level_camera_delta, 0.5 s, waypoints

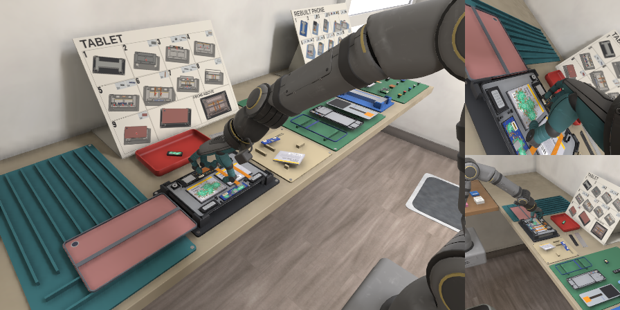R -27 411 506, 1 100 -2, -90 1 44, 34, tips 13 8 93, 12 71 93, 6 37 62. Base. Camera 1303, 2 57 82, 100 -4 0

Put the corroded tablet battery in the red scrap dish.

R492505487502539501500t500500500i500500500m500500500 B500500500
